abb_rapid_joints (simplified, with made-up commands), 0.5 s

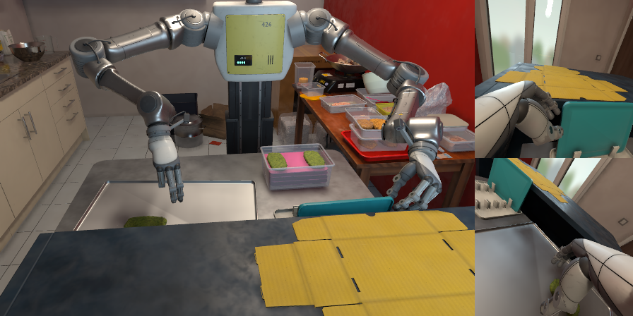R joints 54 70 -77 115 35 -46 65, 641 -272 92, 2 1 -100, 96 26 2, 77, tips 11 4 134, 25 97 136, 7 98 135, -11 43 71. L joints 43 55 -51 86 54 -20 69, 800 272 133, 25 -68 -69, -97 -20 -16, 22, tips 15 -32 135, 26 -70 135, 7 -69 135, -11 -44 71. Torso joints 841. Base. Camera 1420 -132 614, -87 4 -48, 5 100 -1
T_ROB_R: MoveAbsJ [53.7,69.8,-76.7,115.4,35.4,-46.4,64.8], v10, fine, tool0;
T_ROB_R: g_MoveTo 77.1;
T_ROB_R: Set_thumb [11.0,4.1,134.2];
T_ROB_R: Set_index [25.3,97.0,136.0];
T_ROB_R: Set_middle [7.2,97.9,135.5];
T_ROB_R: Set_ring [-10.5,43.3,71.1];
T_ROB_L: MoveAbsJ [42.8,54.7,-50.9,85.6,54.0,-19.9,68.5], v10, fine, tool0;
T_ROB_L: g_MoveTo 21.6;
T_ROB_L: Set_thumb [15.4,-31.8,134.6];
T_ROB_L: Set_index [25.8,-69.7,135.5];
T_ROB_L: Set_middle [7.3,-69.4,134.8];
T_ROB_L: Set_ring [-10.8,-43.6,70.9];
Set_torso [840.9];
Set_base [0.0,0.0,0.0];

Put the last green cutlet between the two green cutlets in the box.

T_ROB_R: MoveAbsJ [50.5,68.0,-73.7,104.3,34.0,-48.8,73.0], v200, fine, tool0;
T_ROB_R: g_MoveTo 77.2;
T_ROB_R: Set_thumb [10.6,4.2,134.1];
T_ROB_R: Set_index [25.3,97.1,136.0];
T_ROB_R: Set_middle [7.2,98.1,135.5];
T_ROB_L: MoveAbsJ [42.9,54.7,-51.1,85.4,54.4,-19.8,68.3], v10, fine, tool0;
T_ROB_L: g_MoveTo 22.5;
T_ROB_L: Set_thumb [15.9,-31.7,134.6];
T_ROB_L: Set_middle [6.5,-70.3,134.8];
T_ROB_L: Set_ring [-10.8,-43.6,70.7];
Set_base [-0.1,-0.2,0.0];
